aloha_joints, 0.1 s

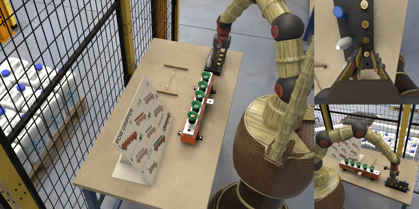R joints 37 34 34 75 0 35 34, 539 -381 874, 1 -1 -100, -94 -33 0, 27. Torso joints 303. Base. Camera -142 1054 2136, 44 -54 -72, -79 -61 -2
[0.644, 0.594, 0.600, 1.313, -0.001, 0.618, 0.587, 0.20, 0.303, 0.000, 0.000, 0.000]

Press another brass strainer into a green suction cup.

[0.644, 0.594, 0.600, 1.313, -0.001, 0.620, 0.587, 0.06, 0.303, 0.000, 0.000, 0.000]
